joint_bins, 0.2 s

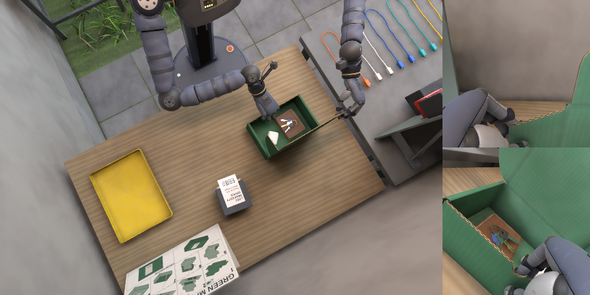R joints 53 18 -76 104 14 -81 68, 528 30 49, 15 3 -99, 97 19 15, 0, tips 16 42 123, 18 54 125, 5 53 125, -13 51 121, -27 50 110. L joints 67 55 -73 94 43 -31 84, 687 219 185, 37 -58 -73, -93 -29 -24, 0, tips 16 -39 123, 24 -50 125, 5 -52 125, -13 -47 121, -28 -49 109. Torso joints 675. Base. Camera 718 -302 1174, -14 7 -99, 48 88 0

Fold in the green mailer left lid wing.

128 128 128 128 128 128 128 0 128 128 128 128 128 128 128 128 128 128 128 128 128 128 128 128 128 128 127 128 129 127 1 128 128 128 128 128 128 128 128 128 128 128 128 128 128 128 128 128 128 128
